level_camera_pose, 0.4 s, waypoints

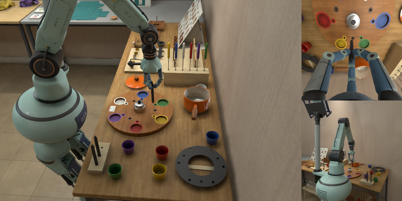R -15 703 1010, 3 100 0, 57 -1 82, 7, tips 0 -12 146, 9 5 147, -10 6 146. Base. Camera 882, -2 62 79, 100 3 0
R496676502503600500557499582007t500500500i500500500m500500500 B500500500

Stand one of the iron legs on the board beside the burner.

R499681504503600499558499582000t500515492i482488488m518489488
